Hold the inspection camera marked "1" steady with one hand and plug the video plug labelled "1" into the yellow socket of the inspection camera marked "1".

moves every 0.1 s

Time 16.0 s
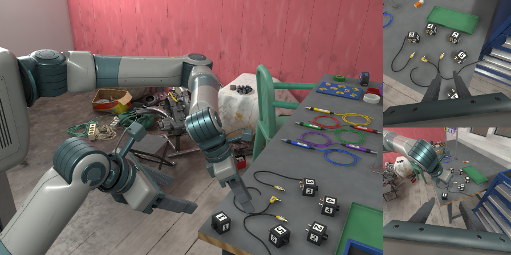C528 R497626409555566551556516419078e405633336 L540661442547588498498499400037e501597528

R531537543486500510500 L525498507499524498500
R531539542486500509491e538482548 L525498507499524498497
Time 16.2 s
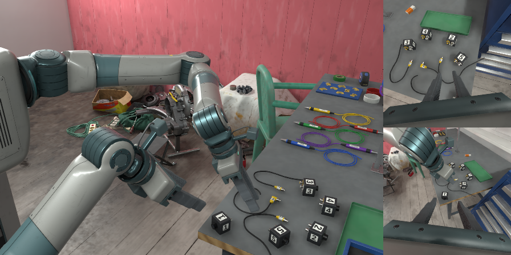C528 R503632417551573546556513418067e412630342 L544661443547588492485499401034e499596533

R529542540486500509500e535484551 L526498507499524498500
R528544538486500509500e532484552 L527498507500524498500
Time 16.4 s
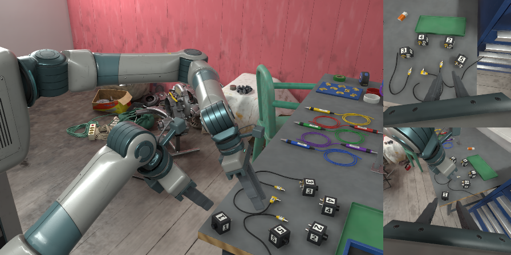C528 R508639423547579540555509417058e417627350 L549661445546588485472499404031e498596537

R525547533486500509500e528486552 L528498507500523498500
R523547528487499509500e524488551 L527499507500520498500
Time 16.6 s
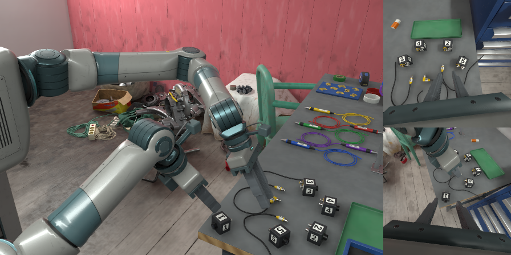C528 R512647429543584534555506417058e422625359 L553661446544587480459499409031e496595540

R517543520489499507500 L523501506499517498500
R512535514491500506500 L518502504499513498500
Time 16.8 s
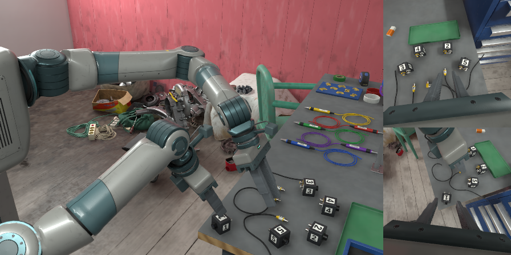C528 R516654433538588528556503417058e426623366 L558661447542587475450499413031e495595542

R506523507 L511502502
L505500501500504499500
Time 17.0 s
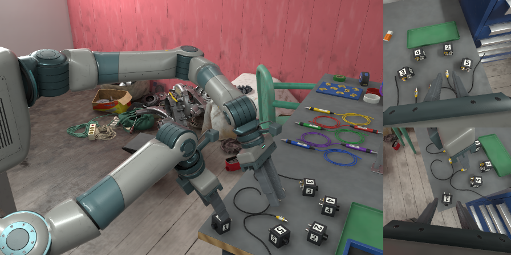C528 R518659435535590524555501417058e427622370 L560662447542587472445499416031e495595542

R500503500499500500500 L501499500
hold
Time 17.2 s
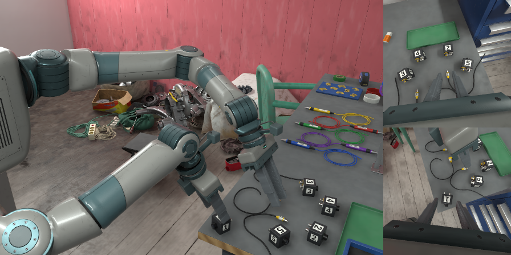C528 R518660435535591524555500417058e427622371 L561662448541587472444500417031e495595542

R499499500
hold
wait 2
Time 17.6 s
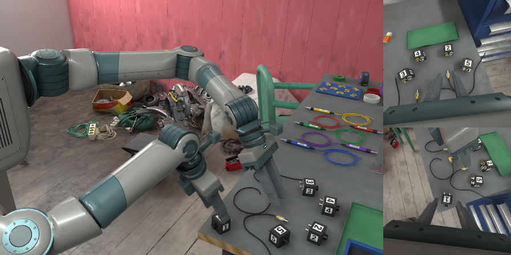C528 R518660435535591524555500417058e427622371 L561662448541587472444500417031e495595543

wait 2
R498498500
R497498500
hold
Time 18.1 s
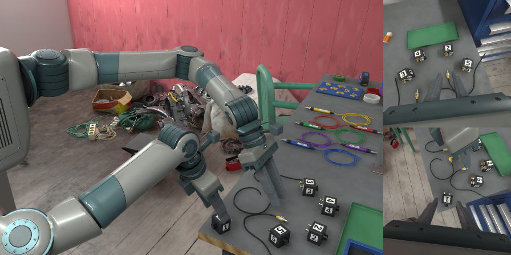C528 R518660435535590524555500417058e427622371 L561662448541587472444500417031e495595542

hold
hold
R500504501500500499500 L500504499
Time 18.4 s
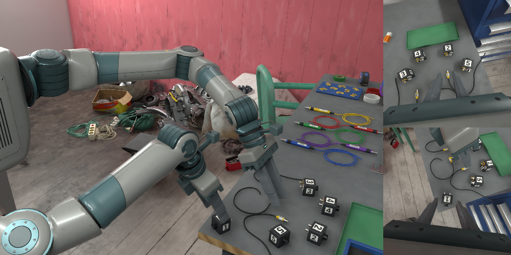C528 R518660435535590524555500417058e427622371 L561662448541587472444500417031e495595542

R502510503501500498500 L501511498
R504517504502500497500 L503518497
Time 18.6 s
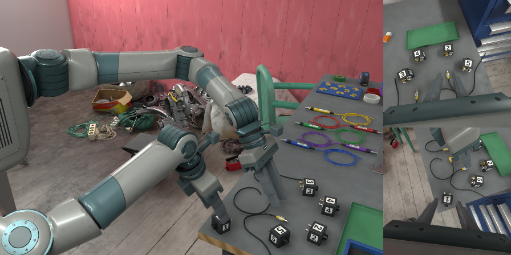C528 R518661436536590524555500417058e427623371 L561663447541587472444500417031e495596542

R505521504503501496500 L504523496
R504522504503501496500 L504524496500499500500
